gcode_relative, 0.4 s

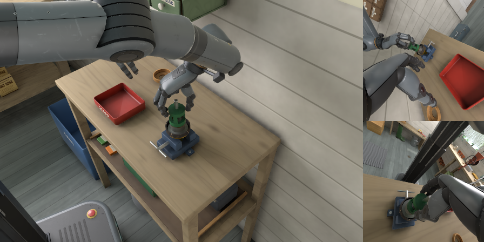R 518 -103 157, 0 0 -100, -97 26 0, 49, tips 17 13 124, 26 79 125, 6 78 125, -14 42 57. L 446 153 167, 33 7 -94, -20 98 0, 88, tips 17 5 124, 28 -99 125, 6 -99 125, -13 -40 67. Base. Camera 283 -704 788, 26 63 -73, 91 -42 -4

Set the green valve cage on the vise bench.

T1 G91 G1 X-0.6 Y-0.4 Z0.5 A0.0 B0.0 C-45.1 S53.4
T1 M100 (thumb) -0.2 -1.5 0.0
T1 M100 (index) 0.1 0.4 0.0
T1 M100 (middle) 0.0 1.5 0.0
T1 M100 (ring) -0.2 -0.3 4.6
T2 G91 G1 X0.0 Y0.0 Z0.0 A0.0 B0.0 C0.0 S87.7
